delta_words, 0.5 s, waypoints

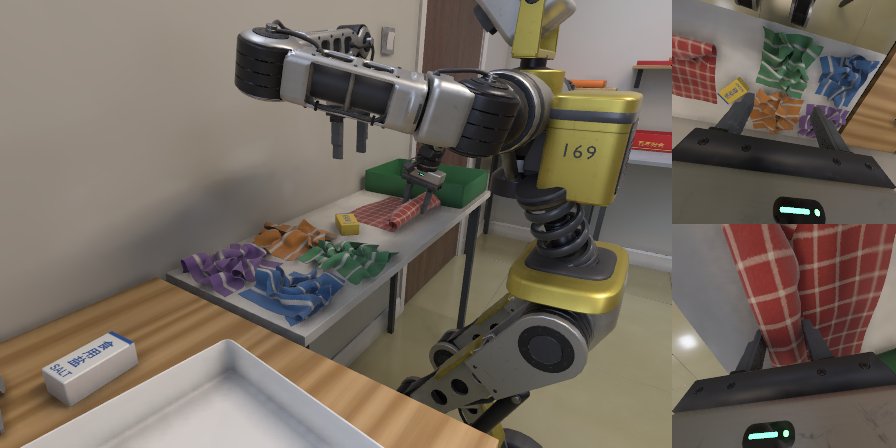R 237 380 1163, -17 98 13, -80 -21 56, 49. L 31 161 868, 0 100 0, -58 0 -82, 79. Base. Camera 413, 0 35 94, 100 -1 0

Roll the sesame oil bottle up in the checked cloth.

R left 5 up 3 away 3 tipnear 11 tipright 15 close 5 L right 0 B500500500
